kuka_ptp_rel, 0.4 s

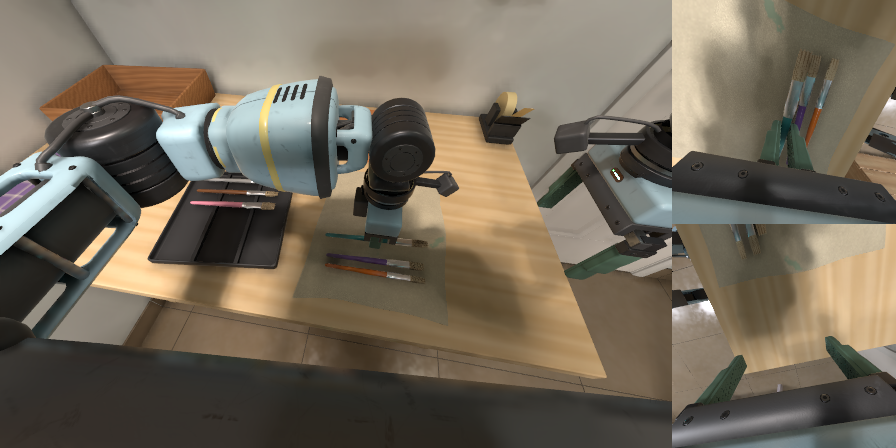R joints 126 65 -80 123 100 -101 -26, 420 -299 143, 0 0 -100, 100 -9 0, 110. L joints 118 7 -88 95 87 -91 -7, 446 -47 49, -1 -1 -100, -100 8 1, 11. Torso joints 338. Base. Head 5 55. Camera 208 6 427, 57 5 -82, 9 -100 0

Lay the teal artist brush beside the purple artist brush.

R: PTP_REL {A1 -0.07, A2 0.06, A3 -0.05, A4 0.03, A5 -0.06, A6 0.08, A7 -0.04}
L: PTP_REL {A1 -2.18, A2 -1.11, A3 -2.44, A4 -1.25, A5 -2.28, A6 2.79, A7 -0.42}
L: GRIP(8.0)
